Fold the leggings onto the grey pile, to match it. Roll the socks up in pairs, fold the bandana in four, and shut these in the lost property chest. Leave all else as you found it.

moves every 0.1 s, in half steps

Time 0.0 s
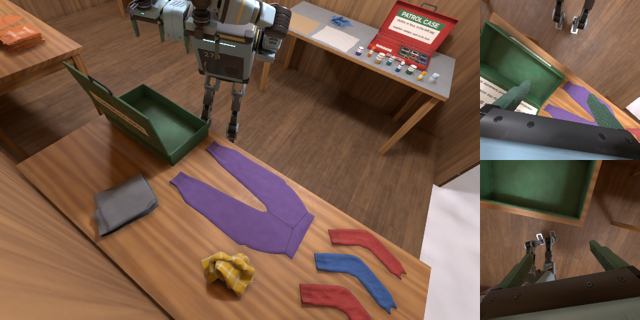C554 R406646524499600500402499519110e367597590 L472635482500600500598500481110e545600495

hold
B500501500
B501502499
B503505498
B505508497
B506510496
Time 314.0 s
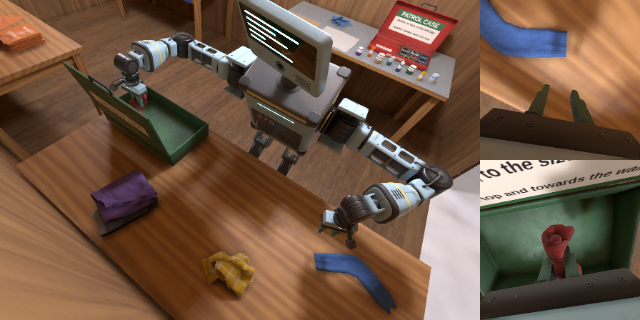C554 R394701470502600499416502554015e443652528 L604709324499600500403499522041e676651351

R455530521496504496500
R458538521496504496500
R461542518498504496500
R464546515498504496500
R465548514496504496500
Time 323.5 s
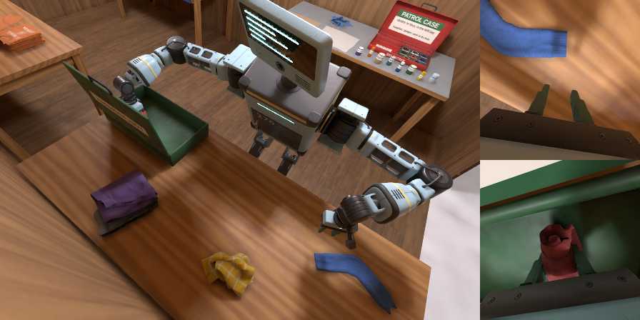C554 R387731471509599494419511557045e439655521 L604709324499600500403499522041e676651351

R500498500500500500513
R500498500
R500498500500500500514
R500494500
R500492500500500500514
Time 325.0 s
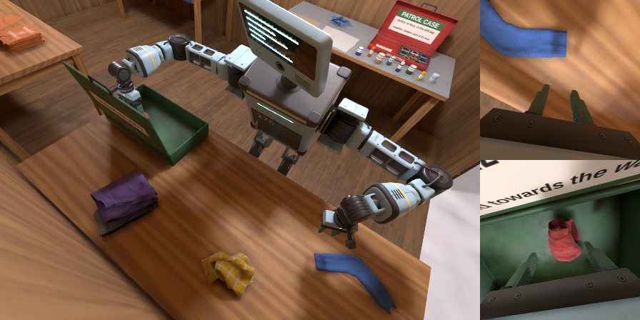C554 R388712470507600495418509556088e441652524 L604709324500600500403500522041e676651351

R515460495506494508500
R521462495506494508500
R524464495504494507500
R524468495504494507500
R514482497503496503500
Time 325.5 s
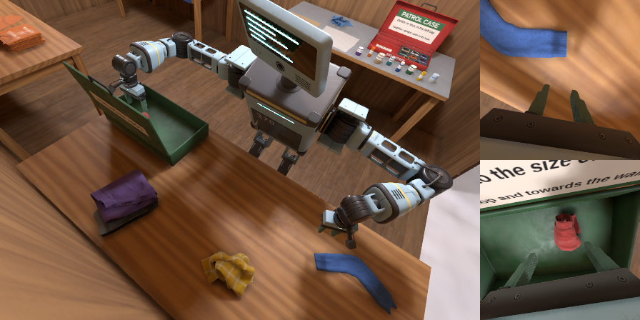C554 R393702469500600500414500552091e443651528 L604709324500600500403500522041e676651351

hold
hold
R500500500
R506498497499498499500
R524490486497490497500
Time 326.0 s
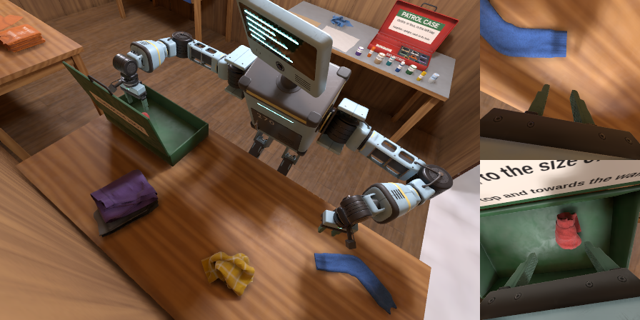C554 R394701469501600500414500551091e443651528 L604709324500600500403500522041e676651351

R539482479494482495500
R547480476493480493500
R547480476491480495500
R547482476493480493500
R547482476493480493500
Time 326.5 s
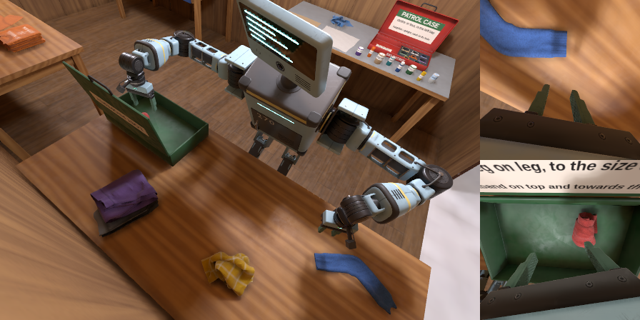C554 R406696463506600494407508535091e444651530 L604709324499600500403499522041e676651351

R547482476493478493500
R547482476493478493500
R549484474493480493500
R549484474493480493500
R547484473493480493500
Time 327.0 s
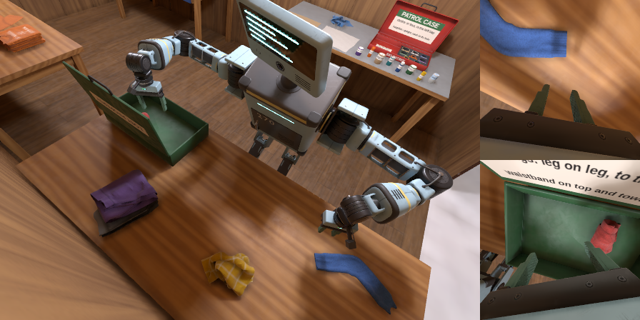C554 R419692456513599490402515515091e444650530 L604709324500600500403500522041e676651351

R547486473493480493500
R549486474493480493500
R549486474490480493500
R549488471486480495500
R549488471483480495500
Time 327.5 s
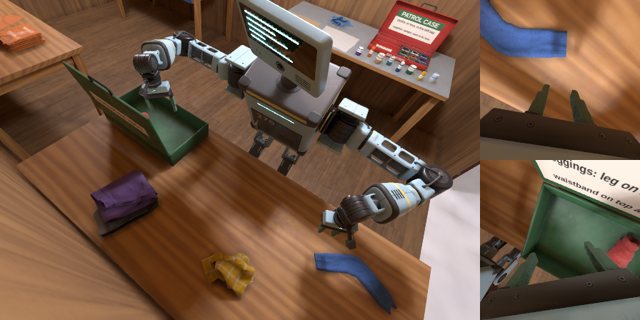C554 R432688449521597484402520495091e444650529 L604709324500600500403500522041e676651351

R550488473483480495500
R550486473483480495500
R550488470481480494500
R550488470481482494500
R550488470481482494500
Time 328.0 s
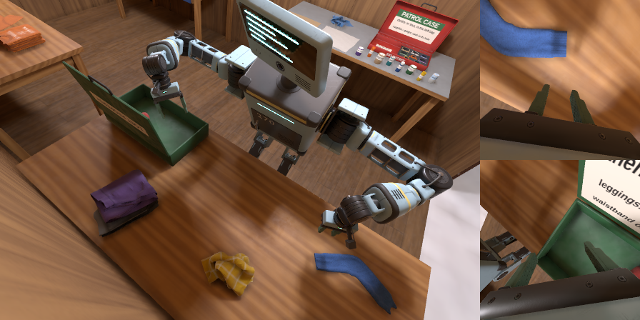C554 R445685441529592473406522474091e444650529 L604709324500600500403500522041e676651351

R551488471480480495500
R551488471481480496500
R551488471483482495500
R550488470481482494500
R550488470481480494500
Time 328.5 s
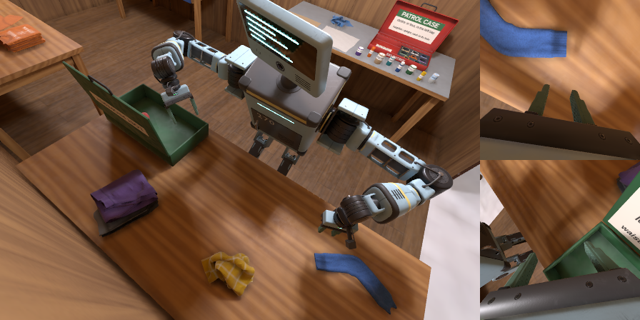C554 R459681433539585464413520454091e443650528 L604709324500600500403500522041e676651351

R551488471483480495500
R551490471481480496500
R553490473480480495500
R551490471481482494500
R551490471483482495500
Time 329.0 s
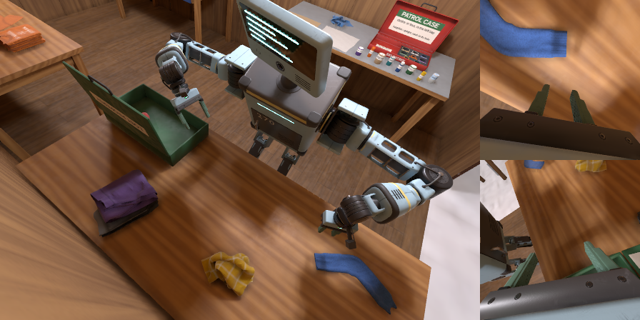C554 R473679425550576459424514436091e440651523 L604709324500600500403500522041e676651351

R553492470483480495500
R553492470481480494500
R551492471481482494500e483500471
R553492473481482496500e481496468
R547492476484484496500
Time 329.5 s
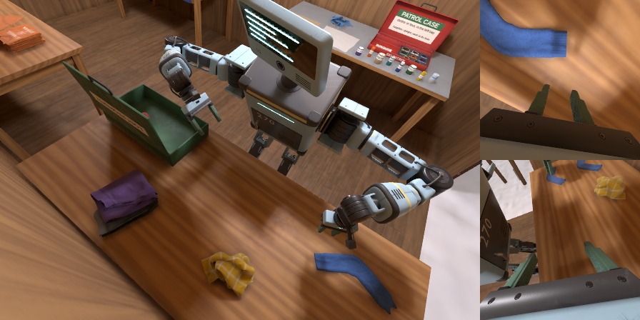C554 R487676417560567457438506422091e436651515 L604709324500600500403500523041e676651351

R528496485491490497500
hold
hold
hold
hold
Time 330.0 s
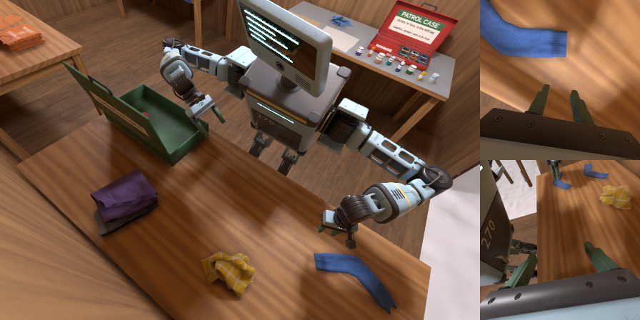C554 R490676415563565457441503419091e435651512 L604709324499600500403499522041e676651351

B501501500
B507506500
B515514500
R500500494500500500500 B523523500
B527527500
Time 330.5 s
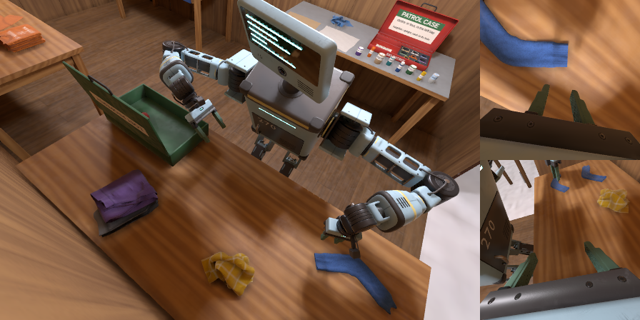C554 R492676406563564456441503419091e436651505 L605708315500600500403500522041e677651344

B527527500
B523522500
B515514500
R499500504
hold
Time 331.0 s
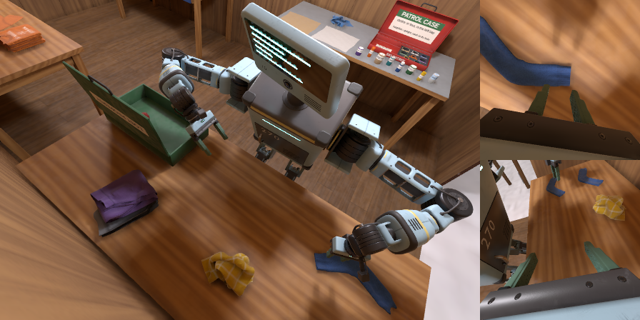C554 R494676393563565457441503419091e438651491 L607709302499600500403499522041e679651330

hold
hold
hold
hold
hold
